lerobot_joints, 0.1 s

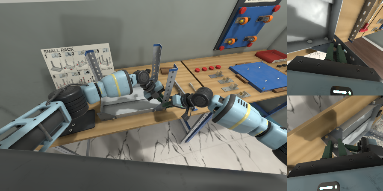R joints 67 41 -65 102 71 -52 41, 511 -95 75, 27 60 -75, -24 80 55, 18. L joints 86 10 -83 62 102 -56 -127, 545 -80 79, -5 -65 -76, 24 -74 62, 12. Torso joints 477. Base. Head 5 49. Camera 142 5 575, 66 5 -75, 8 -100 0
{"right_j1.pos": 66.8, "right_j2.pos": 41.1, "right_j3.pos": -65.0, "right_j4.pos": 101.6, "right_j5.pos": 70.8, "right_j6.pos": -52.1, "right_j7.pos": 41.5, "right_grip.pos": 16, "left_j1.pos": 85.9, "left_j2.pos": 9.8, "left_j3.pos": -82.7, "left_j4.pos": 62.5, "left_j5.pos": 102.3, "left_j6.pos": -55.6, "left_j7.pos": -127.0, "left_grip.pos": 11, "t1.pos": 476.6, "forward.pos": 0.0, "left.pos": 0.0, "turn_left.pos": 0.0, "pan.pos": 4.6, "tilt.pos": 48.7}

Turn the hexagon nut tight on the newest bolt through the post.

{"right_j1.pos": 75.1, "right_j2.pos": 34.5, "right_j3.pos": -73.8, "right_j4.pos": 105.7, "right_j5.pos": 49.6, "right_j6.pos": -71.7, "right_j7.pos": 54.1, "right_grip.pos": 25, "left_j1.pos": 85.8, "left_j2.pos": 9.9, "left_j3.pos": -82.6, "left_j4.pos": 62.5, "left_j5.pos": 102.4, "left_j6.pos": -55.6, "left_j7.pos": -127.1, "left_grip.pos": 0, "t1.pos": 476.8, "forward.pos": 0.1, "left.pos": -0.1, "turn_left.pos": 0.0, "pan.pos": 4.7, "tilt.pos": 48.7}
